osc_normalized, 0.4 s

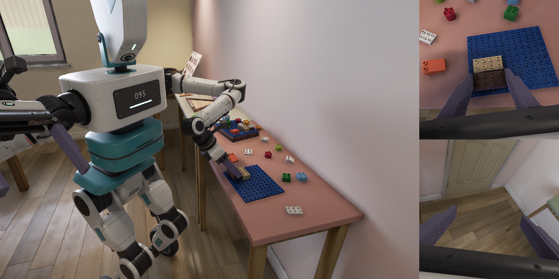R 358 -409 318, 82 -7 -56, 14 -94 31, 128. L 444 154 42, 37 49 -79, 80 -60 1, 62. Base. Camera 775 -547 554, -48 76 -44, 85 53 0

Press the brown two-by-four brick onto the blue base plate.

[0.000, 0.000, 0.000, 0.000, 0.000, 0.000, -1.00, 0.018, 0.028, -0.017, 0.000, 0.000, 0.000, 0.22, 0.000, 0.000, 0.000]
